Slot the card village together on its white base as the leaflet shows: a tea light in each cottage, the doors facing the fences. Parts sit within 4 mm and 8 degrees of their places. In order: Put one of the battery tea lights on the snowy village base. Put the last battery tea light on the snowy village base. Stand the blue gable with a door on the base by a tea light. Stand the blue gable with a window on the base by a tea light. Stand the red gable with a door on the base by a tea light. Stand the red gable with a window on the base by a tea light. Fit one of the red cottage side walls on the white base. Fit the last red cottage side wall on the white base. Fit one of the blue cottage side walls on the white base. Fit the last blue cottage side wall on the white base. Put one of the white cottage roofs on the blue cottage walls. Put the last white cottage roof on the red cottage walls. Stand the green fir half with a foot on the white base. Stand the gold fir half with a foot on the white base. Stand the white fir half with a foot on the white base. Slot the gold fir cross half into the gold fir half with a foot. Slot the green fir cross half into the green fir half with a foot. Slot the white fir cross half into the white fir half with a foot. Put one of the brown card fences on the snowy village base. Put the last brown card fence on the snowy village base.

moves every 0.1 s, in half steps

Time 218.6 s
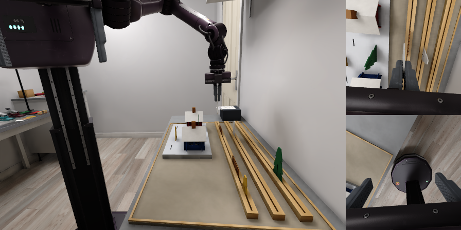C516 R458496313500600500411500454110e386391328 L545541444501600501599499488003e491425471

L380488505e428470530
L380496507e430476526
L386516507
L398540506
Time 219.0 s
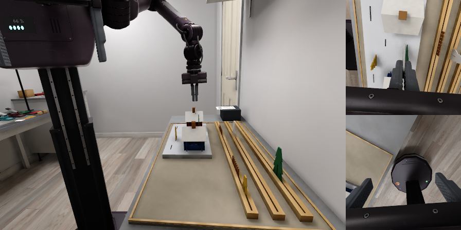C516 R458496313500600500411500454110e386391328 L519541445500600501599500488003e476418476

L430568502
L462586502e536546504
L484578502
L494556502
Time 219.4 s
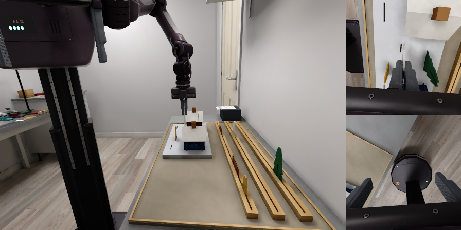C516 R458497313500600500411500454110e387391328 L509558445500600501599500488003e481426477

L496528502
hold
hold
hold
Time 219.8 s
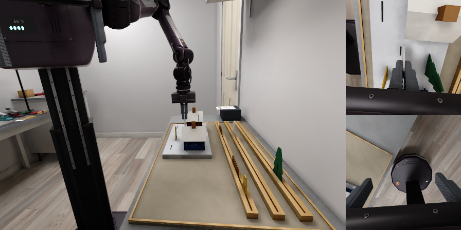C516 R458496313500600500411500454110e386391328 L508562445500600501599500488003e484428477

L498500500
L496502500
L492504502
L488506502
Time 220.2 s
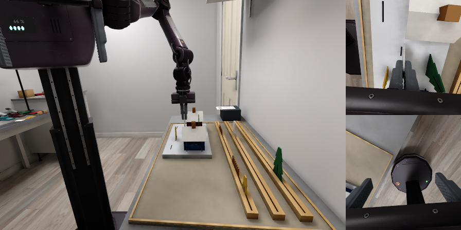C516 R458496313500600500411500454110e386391328 L508563446500600501599500488003e484428477

L490506500
L494506500
L496508502
L498510502
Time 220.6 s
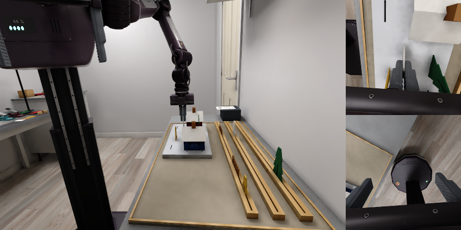C516 R458496313500600500411500454110e386391328 L506564446500600501599500488003e485429476

L498510500
L498508500
L498508502
L498508502
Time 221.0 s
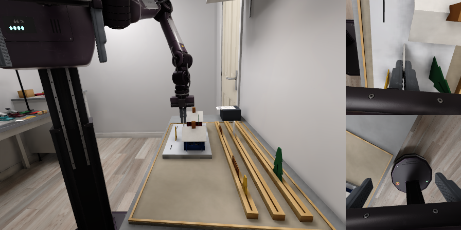C516 R458496313500600500411500454110e386391328 L507567446500600501599500488003e487431476

L496508500
hold
L498500500
hold
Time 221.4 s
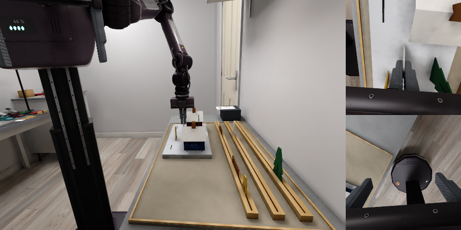C516 R458496313500600500411500454110e386391328 L507568445500600501599500488003e488432476

hold
L498500502498498500510
L498500502498498500507
L498498502500500500500
hold
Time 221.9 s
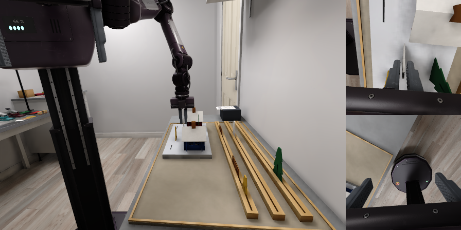C516 R458496313500600500411500454110e386391328 L507568446500600500599500489013e487432476

L498500500
hold
hold
hold
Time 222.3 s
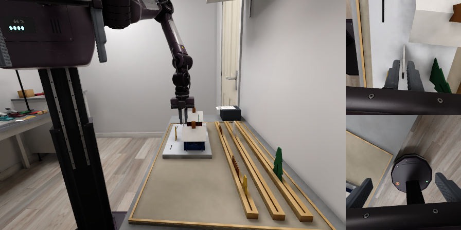C516 R458496313500600500411500454110e386391328 L507568446500600500599500489013e488432476

hold
hold
hold
L498472500500500498513e480484508
L498444498e462468512
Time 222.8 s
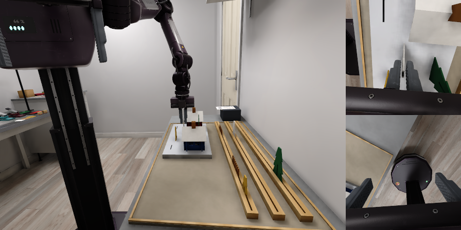C516 R458496313500600500411500454110e386391328 L507566445500600500599500489009e486430476

L498430490e462462508
L504428472e472468502
L516448440e508494494
L526472412e548522484
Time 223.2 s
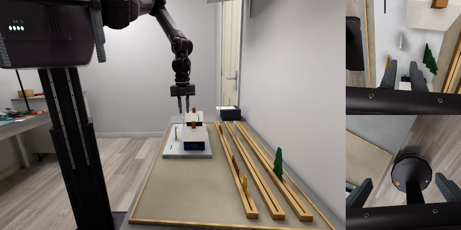C516 R458496313500600500411500454110e387391328 L509552438501600500599499489022e480424477

L532490398e572540474
L532498394e582548462
L530498394e582552454
L528496394e578552448
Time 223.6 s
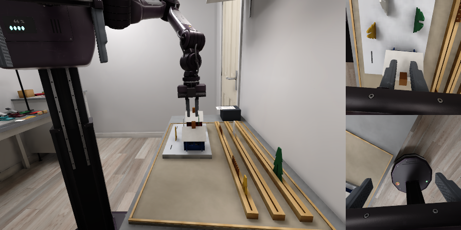C516 R459497312500600500411500454110e387391328 L517551415500600500599500489022e497434470

L528496394
L530498394
L530498394
L530498394
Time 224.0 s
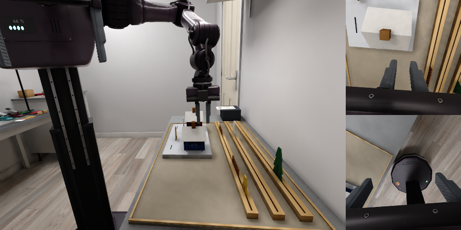C516 R458496313500600500411500454110e386391328 L524551391500600500599500489022e513445454

L530498396
L530498396
L530500396
L530502394
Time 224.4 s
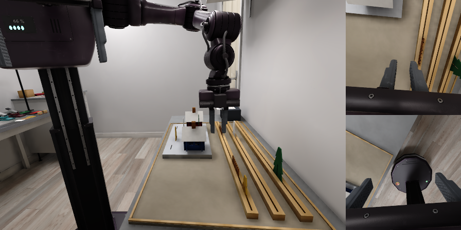C516 R458496313500600500411500454110e386391328 L531551367500600500599500489022e522454435

L528508396e520526394
L528520400
L526538410
L520556428
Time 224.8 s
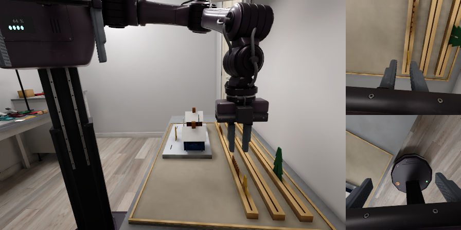C516 R458496312500600500411500454110e386391328 L538556345500600500599500489022e525460412

L512556458
L504546484
L500526498
hold
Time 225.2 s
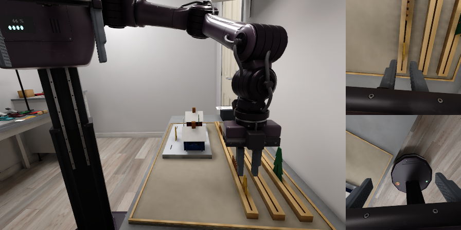C516 R458496313500600500411500454110e386390328 L540566338500600500599500489022e523465403

hold
hold
L496514498
L496530494
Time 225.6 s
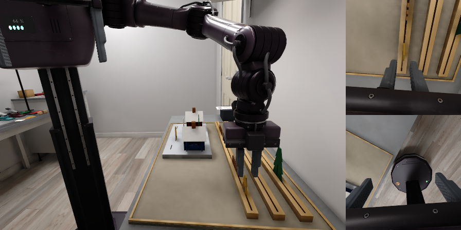C516 R458496313500600500411500454110e386390328 L540568338500600500599500489022e523466403

L496534496
L496530496
L498522500
L498514500
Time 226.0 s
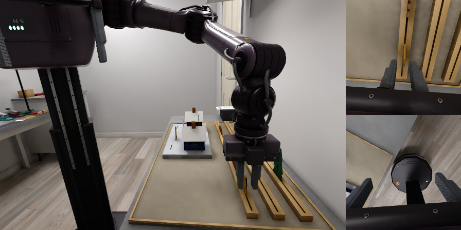C516 R458496312500600500411500454110e386390328 L540575337500600500599500489022e522469399

L496506502
L496500502500500500500
L498498502
L498498502500500500478
